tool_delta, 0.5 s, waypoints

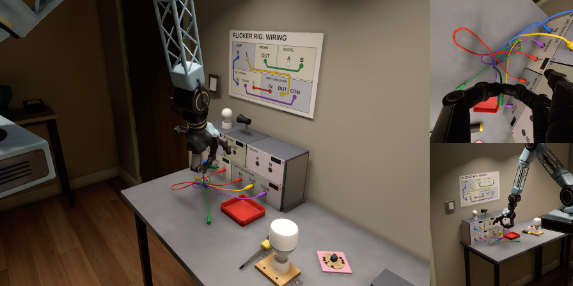R -27 472 928, 15 94 29, 50 -33 80, 0, tips 0 -11 158, 30 96 175, 0 9 161, -30 96 175. Base. Camera 620, 0 38 92, 100 1 0

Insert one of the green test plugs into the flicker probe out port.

R504523510497516459500t500519486i500499501m500470477r500498501 B500500500
